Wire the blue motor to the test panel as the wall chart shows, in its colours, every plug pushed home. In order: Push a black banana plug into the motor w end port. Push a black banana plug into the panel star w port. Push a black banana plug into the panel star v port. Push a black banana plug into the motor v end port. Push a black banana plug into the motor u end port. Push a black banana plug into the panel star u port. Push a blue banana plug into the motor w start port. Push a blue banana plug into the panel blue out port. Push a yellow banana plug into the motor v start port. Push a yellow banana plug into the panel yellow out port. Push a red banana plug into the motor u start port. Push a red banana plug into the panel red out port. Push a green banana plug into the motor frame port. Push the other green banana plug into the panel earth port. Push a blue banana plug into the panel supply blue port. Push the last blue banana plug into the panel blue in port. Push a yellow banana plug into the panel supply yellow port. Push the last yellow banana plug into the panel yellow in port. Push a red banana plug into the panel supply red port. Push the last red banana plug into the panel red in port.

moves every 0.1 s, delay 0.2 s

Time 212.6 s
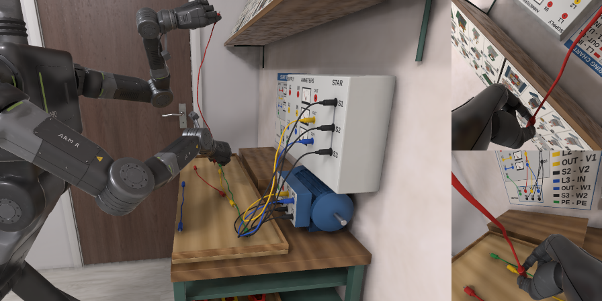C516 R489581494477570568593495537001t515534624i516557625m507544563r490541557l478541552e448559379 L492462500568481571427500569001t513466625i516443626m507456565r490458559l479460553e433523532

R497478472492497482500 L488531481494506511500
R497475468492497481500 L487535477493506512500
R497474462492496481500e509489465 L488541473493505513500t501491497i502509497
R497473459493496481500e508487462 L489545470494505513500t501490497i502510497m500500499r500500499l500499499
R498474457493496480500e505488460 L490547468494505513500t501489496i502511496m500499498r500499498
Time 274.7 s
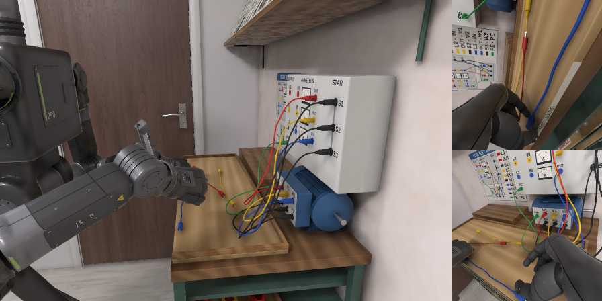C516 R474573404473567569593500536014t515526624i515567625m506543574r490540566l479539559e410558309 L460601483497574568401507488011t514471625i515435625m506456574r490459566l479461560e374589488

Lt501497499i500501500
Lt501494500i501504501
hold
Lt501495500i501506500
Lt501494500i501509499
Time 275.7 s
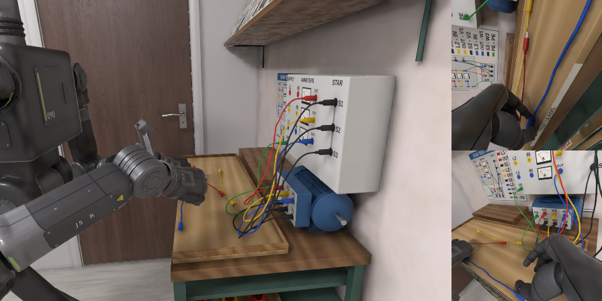C516 R474573404473567569593500536014t515526624i515567625m506543574r490540566l479539559e410558309 L461601483498574568401508488006t514469625i515439627m506456574r490459566l479461560e374589488

Lt502486496i503516494m500500497r500500497l500500497
Lm500500497r500500497l501500497
L499503501i502512496m500500497r500500497l501500497
L500498500m500500497r500500497
L500490498
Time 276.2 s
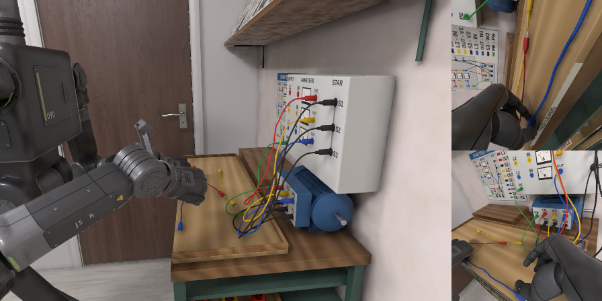C516 R474573404473567569593500536014t515526624i515567625m506543574r490540566l479539559e410558309 L460601483498574568401508488002t515467625i516443626m506456571r490460563l479461556e374589488

L501483496t501490498i502510497m500500497r500500497l500500498
L501481495t501494499i501507498m500500497l500500498
L501487497i501506498m500500497r500499498l500499499
L500494499m500500499
L500498501m500500501r499499500
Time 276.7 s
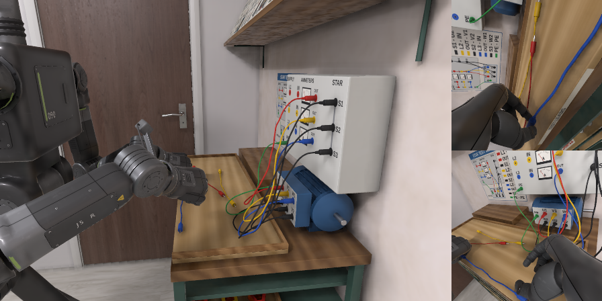C516 R475573404473567569593500536014t515526624i515567625m506543574r490540566l479539559e410558309 L461595481497574567401507488002t515467625i516444626m507456566r490460559l479460553e377589485

Lr499499501l500500501
hold
hold
L500496501502502500500i501507498
L500492501505504499500t500493498
L501485501509508498500
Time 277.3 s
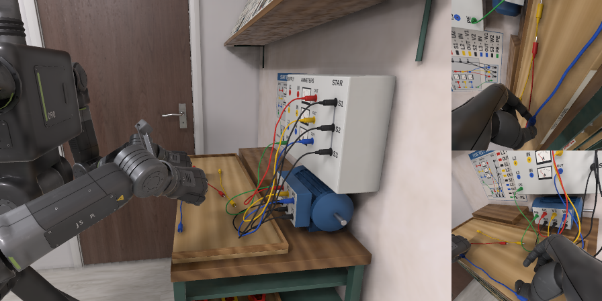C516 R475573404473567569593500536014t515526624i515567625m506543574r490540566l479539559e410558309 L460594481497573568401506489002t515467625i516443626m507456567r490458560l478460554e377589485

L502478502511511497500m500500499r500500499l500500499e504498518
L504472503513512496500t501493498e507497521
L506468505514513496500e510495522
L510465507514513496500
L513464509515513496500
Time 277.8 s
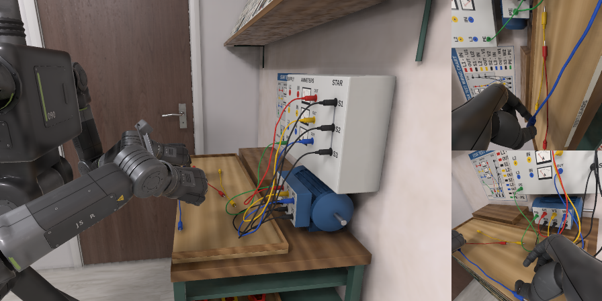C516 R474573404473567569593500536014t515526624i515567625m506543574r490540566l479539559e410558309 L463582482514558580401512509002t515467625i516443626m507456566r490458559l478460553e380588494

L516466511514513496500
R501500503 L518467512514513497500
R503499510 L520467513514513496500
R506500519 L521469514514513496500t501492498i501509497l501499500
R511502531 L522470515514513496500t501490497i502510496m500500499r500499499l501499499
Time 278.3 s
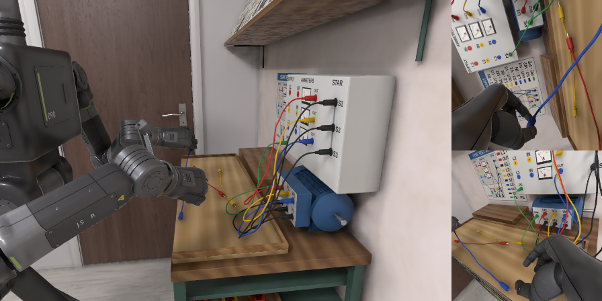C516 R475573406473567569593500536014t515526624i515567625m506543574r490540566l479539559e411559310 L471564488536536586407512534002t515467625i516443626m507456566r490458559l478460553e386583506

R514504542 L522471516515513496500t501489497i502512496m500499498r500499498e512478538
R516506550 L523470516515513496500t501487496m500499497r500499498l500499498e511475540
R517507554 L523470516514513496500t502486496i502513495r500499498
R517508555 L522470515513513496500i502514495
R516509555 L520470514513512497500
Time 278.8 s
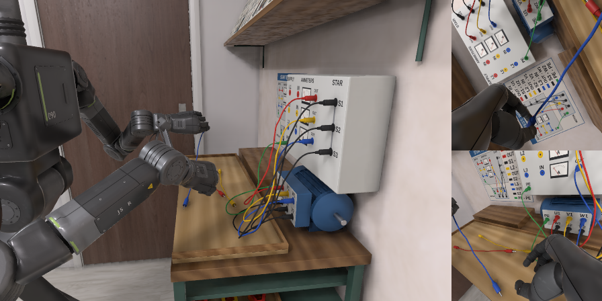C516 R481575426472567569593500537014t515526624i515567625m506543574r490540566l479539559e423568327 L483548495556511582417506556002t515466625i516444626m507455563r490457557l478458551e392572524

R515510554 L516470512510510497500
R515510554 L512472509507507498500
R514511555 L508474505t501488496i502512495
R514511554 L505475502t501492498i502508497
R512512553 L502475500t501493498i501507498m500501501r500500501l500501501
